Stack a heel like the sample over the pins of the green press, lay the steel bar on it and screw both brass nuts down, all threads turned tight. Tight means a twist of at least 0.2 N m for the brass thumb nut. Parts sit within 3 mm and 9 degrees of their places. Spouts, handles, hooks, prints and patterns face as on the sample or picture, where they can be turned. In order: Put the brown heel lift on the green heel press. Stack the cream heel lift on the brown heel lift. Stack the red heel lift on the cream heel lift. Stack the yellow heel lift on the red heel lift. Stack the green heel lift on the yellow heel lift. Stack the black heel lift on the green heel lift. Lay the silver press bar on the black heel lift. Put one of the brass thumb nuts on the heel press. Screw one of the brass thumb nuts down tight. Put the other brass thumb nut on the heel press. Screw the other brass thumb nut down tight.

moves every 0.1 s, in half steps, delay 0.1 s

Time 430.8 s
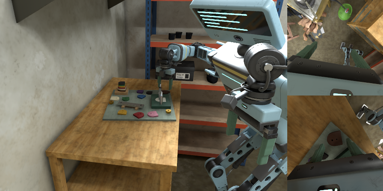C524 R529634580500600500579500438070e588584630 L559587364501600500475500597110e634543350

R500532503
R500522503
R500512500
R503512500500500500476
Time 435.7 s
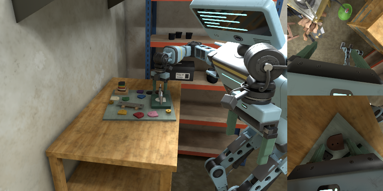C524 R521641581499600499578500438069e582582628 L559587364501600500475500597110e634543350

hold
R500498500500500500477
R500500500
hold
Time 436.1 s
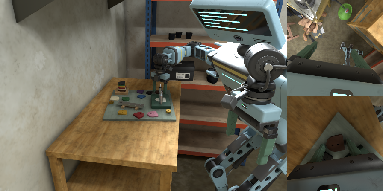C524 R521641581499600500578500438060e582582628 L559587364501600500475500597110e634543350

hold
hold
hold
R500484500500500500504
R500464500
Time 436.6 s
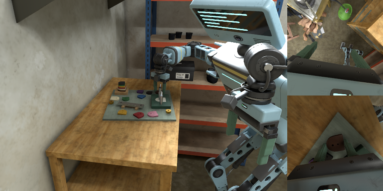C524 R521641581499600500578500438053e582582628 L559587364501600500475500597110e634543350

R499432496500498500500
R499406488502494499500
R497392470502486499500
R497396450500476500500
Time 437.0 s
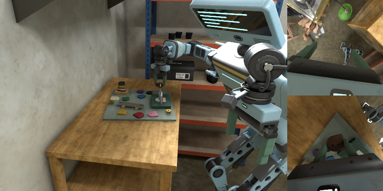C524 R521625579499600500580501440053e581580628 L559587364501600500475501597110e634543350

R498422424500462500500
R500454406500452500500e428458466 Le500500500
R498482394500446500500
R498496394500446500500
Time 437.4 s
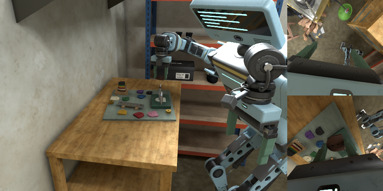C524 R520610562499600500594501466053e568574623 L559587364501600500475501597110e634543350

R500512410499454498500
R498520434497466500500
R498520464498482501500
R499518488
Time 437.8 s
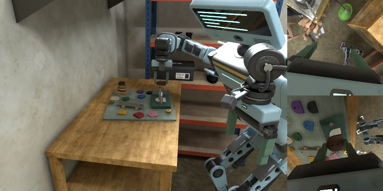C524 R520613545499600500600501496053e554568614 L559588364501600500475501597110e634543350

hold
R500504500500500500500
hold
hold
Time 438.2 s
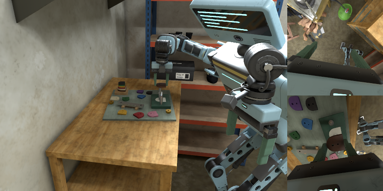C524 R520615544499600500600501497053e553568614 L559587364501600500475501597110e634543350

hold
R501510502
R501522502
R500534500499502498500
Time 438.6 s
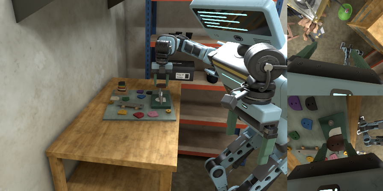C524 R520616544499600500600501497053e553569614 L559587364501600500475500597110e634543350

R500540500e501508502
R501534502e502506503
R500524500e502504503
R500518500
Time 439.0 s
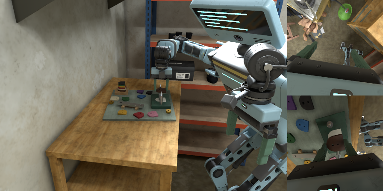C524 R520623544499600499600501496053e553571614 L559587364501600500475500597110e634543350

R500512500
R500506500
hold
hold
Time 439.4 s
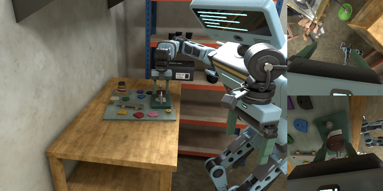C524 R520626544499600499600501496053e553571614 L559587364501600500475500597110e634543350

hold
R500514500
R500528500
R500538500
R502540499
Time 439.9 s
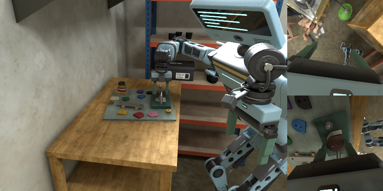C524 R520629544499600499600501496053e553572614 L559587364501600500475500597110e634543350

R502536499
R500526500
R500514500
R500504500500500500511
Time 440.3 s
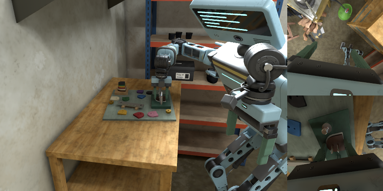C524 R520636544499600499600501496053e552575614 L559587364501600500475500597110e634543350

hold
hold
hold
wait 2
R500484500
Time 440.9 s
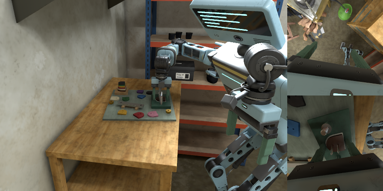C524 R520637544499600499600501496064e552575614 L559587364501600500475500597110e634543350

R500468500500502500500
R496448501500506500500
R490438503500514500494e502478499
R474444505500534500500e496476495
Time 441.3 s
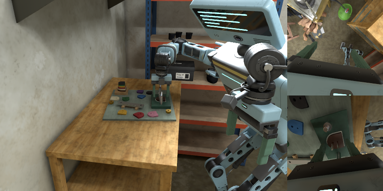C524 R520630544499600499600501494064e553573614 L559587364501600500475500597110e634543350

R458460507500556500500e489482488
R444480509502574499500e485486486
R439492508500582500500
R436498508500584500500
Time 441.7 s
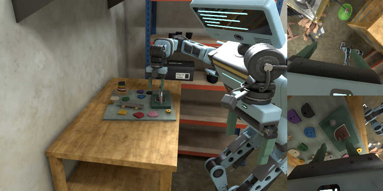C524 R512621546499600500590500457058e551569612 L559588364501600500475501597110e634543350

R437500509500584500500
R437502509500586500500
R437500509500586500500e480494480
R437500509500584500500e482488479
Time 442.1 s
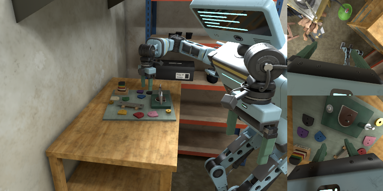C524 R498621548500600499548500412058e546569608 L559587364501600500475501597110e634543350

R437500509501584502500
R438500511501586502500
R438500511501586502500
R437500509500584500500
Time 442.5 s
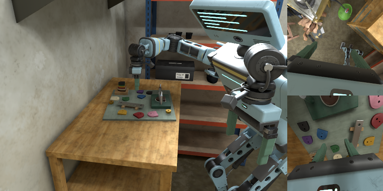C524 R485621550500600500486499401058e541567602 L559587364501600500475500597110e634543350

R437500509500584500500
R437500509501584502500e475492463
R437500509501584502500e476492461
R437504509501586502500e471498454
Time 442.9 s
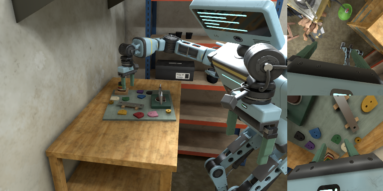C524 R471621552500600500430500428058e535566595 L559587364501600500475501597110e634543350

R437512509500584500500e470504450
R442522509500578500500
R449536508501570502500
R465548506501550502500
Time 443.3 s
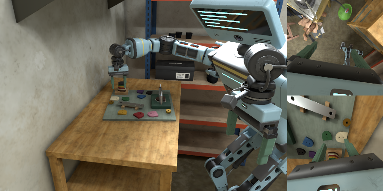C524 R458623554500600500402500482058e529567584 L559587364501600500475501597110e634543350

R480550503500528503500
R492538503
R498522501500502500500
R500508500
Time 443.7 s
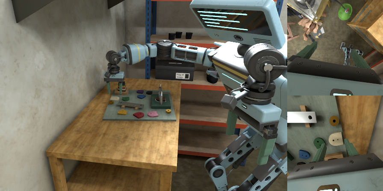C524 R453633555499600500400499507058e526572580 L559588364501600500475501597110e634543350

hold
hold
R500500500
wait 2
R500514500
